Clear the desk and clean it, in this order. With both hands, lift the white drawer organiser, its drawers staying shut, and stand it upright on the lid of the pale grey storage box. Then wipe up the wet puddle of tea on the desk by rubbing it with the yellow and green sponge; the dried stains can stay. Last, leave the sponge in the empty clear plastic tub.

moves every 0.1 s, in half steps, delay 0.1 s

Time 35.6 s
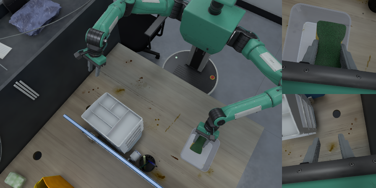C566 R433727378476593471423500564040e473708477 L575788291471583452415500552045e678725349

L514498486
L505496497
hold
hold
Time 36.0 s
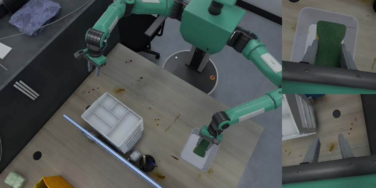C566 R433727378476593471423500564040e473708477 L577788289471583452415500552045e679726349

L499498503
hold
hold
L497496502
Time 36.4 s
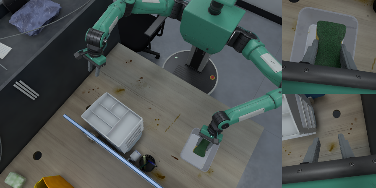C566 R433727378476593471423500564040e473708477 L577788289471583452415500552045e679726349

hold
L499498503
hold
hold
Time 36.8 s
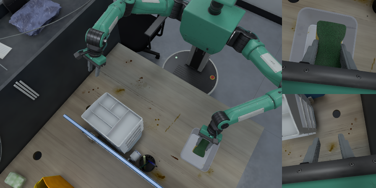C566 R433727378476593471423500564040e473708477 L577788289471583452415500552045e679726349

L501512497503500498500
L499532491507500496500
L496554483510500493500
L495568482513500494500
